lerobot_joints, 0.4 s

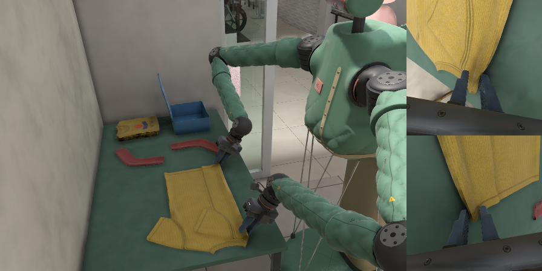R joints 75 55 -117 139 18 -77 12, 534 -198 31, 57 -1 -82, 82 -1 57, 20. L joints 77 60 -119 139 17 -72 8, 539 236 31, 57 0 -82, -82 1 -57, 20. Torso joints 707. Base. Camera 791 1054 923, -13 -85 -50, -98 19 -7
{"right_j1.pos": 75.3, "right_j2.pos": 55.3, "right_j3.pos": -116.6, "right_j4.pos": 138.9, "right_j5.pos": 17.9, "right_j6.pos": -76.9, "right_j7.pos": 11.6, "right_grip.pos": 18, "left_j1.pos": 77.2, "left_j2.pos": 60.5, "left_j3.pos": -118.5, "left_j4.pos": 138.8, "left_j5.pos": 17.0, "left_j6.pos": -71.8, "left_j7.pos": 8.2, "left_grip.pos": 18, "t1.pos": 706.5, "forward.pos": 0.0, "left.pos": 0.0, "turn_left.pos": 0.0}

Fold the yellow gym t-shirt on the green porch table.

{"right_j1.pos": 76.5, "right_j2.pos": 55.8, "right_j3.pos": -115.9, "right_j4.pos": 140.6, "right_j5.pos": 22.9, "right_j6.pos": -77.4, "right_j7.pos": 10.5, "right_grip.pos": 21, "left_j1.pos": 79.6, "left_j2.pos": 60.9, "left_j3.pos": -119.1, "left_j4.pos": 140.5, "left_j5.pos": 22.6, "left_j6.pos": -72.2, "left_j7.pos": 6.9, "left_grip.pos": 18, "t1.pos": 706.0, "forward.pos": 0.1, "left.pos": -0.2, "turn_left.pos": 0.0}
